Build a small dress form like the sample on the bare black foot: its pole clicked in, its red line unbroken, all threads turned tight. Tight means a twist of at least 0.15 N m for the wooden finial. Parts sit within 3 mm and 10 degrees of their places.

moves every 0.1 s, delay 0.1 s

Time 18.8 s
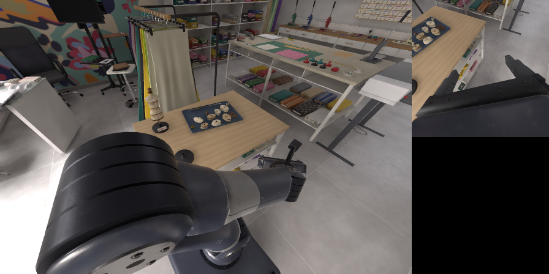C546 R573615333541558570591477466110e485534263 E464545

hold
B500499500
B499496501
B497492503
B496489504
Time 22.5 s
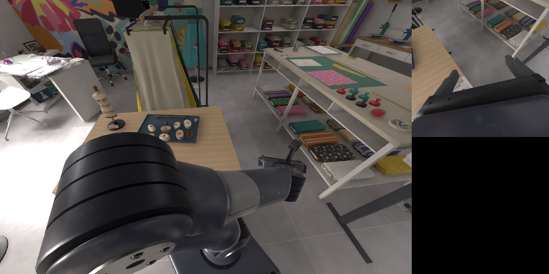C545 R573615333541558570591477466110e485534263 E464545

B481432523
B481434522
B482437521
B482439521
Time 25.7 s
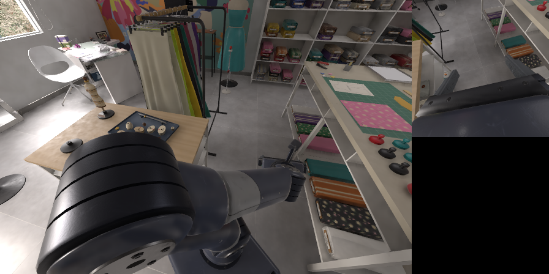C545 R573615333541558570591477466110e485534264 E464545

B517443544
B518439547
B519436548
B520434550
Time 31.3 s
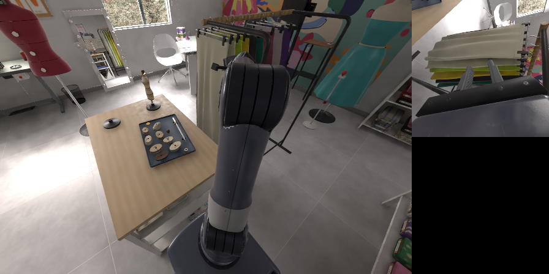C546 R524575435483547586480412544036e520531303 E464545

hold
R500500499
hold
R496502505500498498500
R490507516500495494500
R484513527500492490500
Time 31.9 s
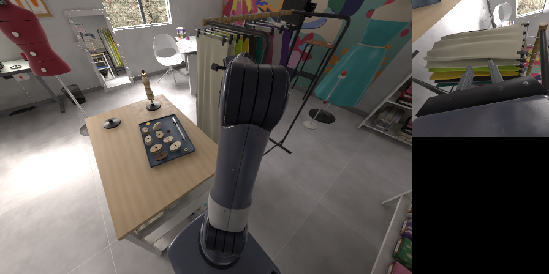C546 R523576437482547586477413543036e520533306 E464545

R479519534501490487500
R475524535501489486500
R473527534501488485500
R472530531501488485500
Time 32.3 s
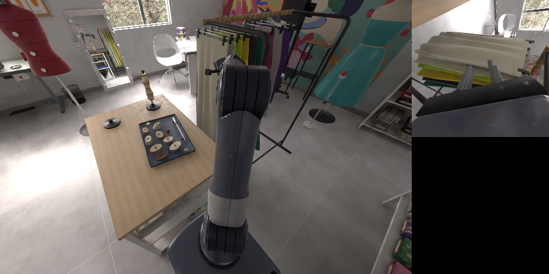C546 R513585452479551583454420538036e518540322 E464545

R472533527500488485500
R472534523500488486500
R471535521501488486500
R470537518501488486500
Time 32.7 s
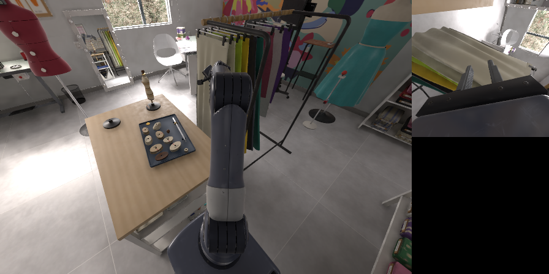C546 R501600464476556579431433527036e514550336 E464545

R469538514500488486500
R469538511500488486500
R469538509500487486500
R469539507500487486500
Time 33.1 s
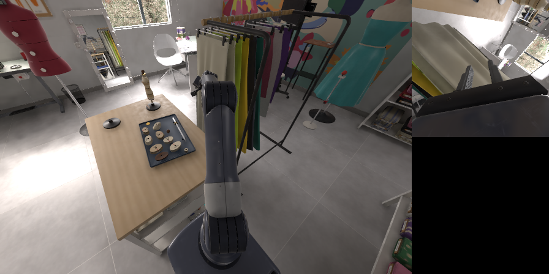C546 R485620471474562574413452510036e508560346 E464545

R469538504501487487500
R468537502501487487500
R468538500501487486500
R468537498501487487500
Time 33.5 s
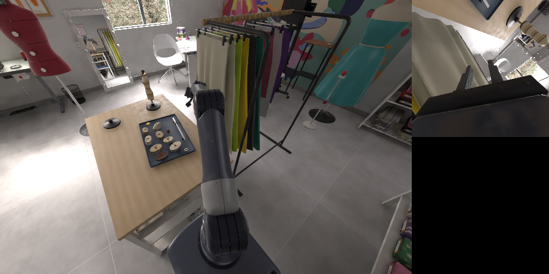C546 R471637472474567569404472491036e501571353 E464545

R468536496501487487500
R468535495501486487500
R466536494501486488500
R466536492501487490500
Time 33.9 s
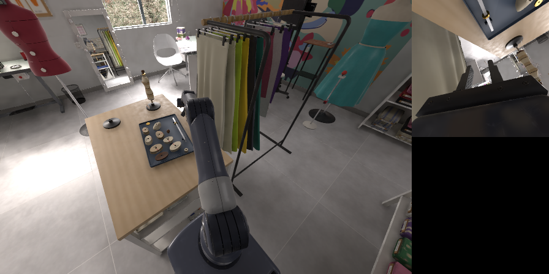C546 R456653471473571565405491471036e493581356 E464545

R464537490500488491500
R467534491500491494500
R472527492500494497500
R482517493499496499500
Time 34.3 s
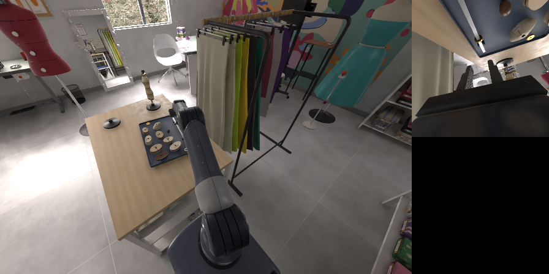C546 R443667467472574561409500458036e485592358 E464545

R492507496
R499501499500500501500
hold
hold
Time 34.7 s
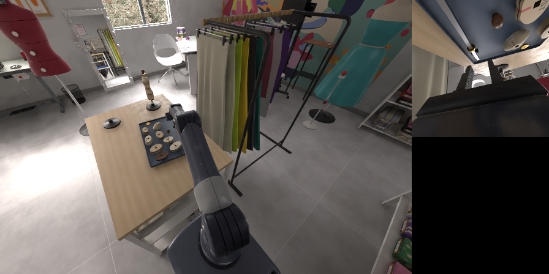C546 R439671466471574560410500456036e484593358 E464545

hold
R501498499
hold
R501498499
hold
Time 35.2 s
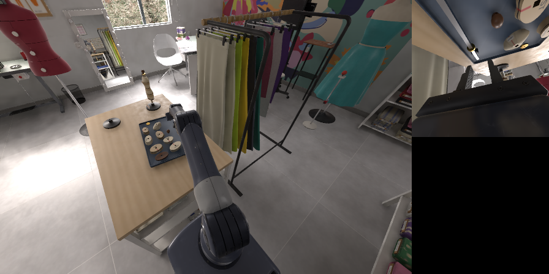C546 R440670466471574560410500456036e484593358 E464545

hold
hold
B503497501
B511487502
R501500500 B520477503
